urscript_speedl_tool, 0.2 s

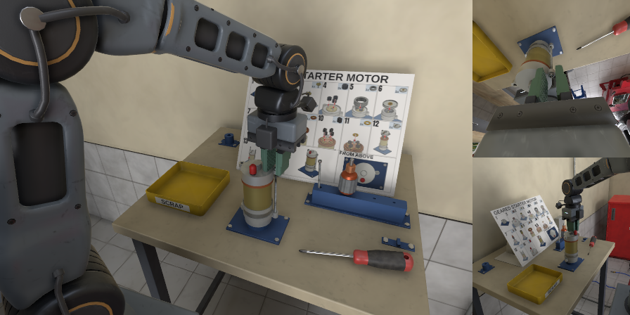R 61 303 475, 0 100 0, 82 0 -57, 17. Base. Camera 471, -3 51 86, 100 6 0

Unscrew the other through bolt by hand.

speedl(in_tool([0.000, 0.000, 0.000, 0.00, 0.00, 0.00]), a=5)
rq_move(254)
set_base([0.000, 0.000, 0.00])
